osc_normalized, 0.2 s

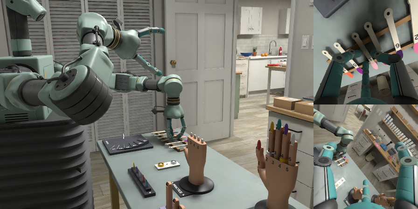R 462 -140 1178, 78 56 -29, 61 -78 13, 142, tips 0 -82 147, 71 41 147, -71 41 147. L 606 102 794, 0 0 -100, -17 98 0, 26, tips 0 21 147, 18 -10 147, -18 -10 147. Base. Camera 295 -1040 1201, 20 96 -21, 98 -21 -3

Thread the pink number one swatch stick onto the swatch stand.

[0.000, 0.000, 0.000, 0.000, 0.000, 0.000, -1.00, 0.000, 0.000, 0.000, 0.000, 0.000, 0.000, 0.000, 0.000, 0.000, 0.002, 0.000, -0.038, 0.000, 0.000, 0.000, 0.63, 0.000, 0.000, 0.000, 0.000, 0.000, 0.000, 0.000, 0.000, 0.000, 0.000, 0.000, 0.000]
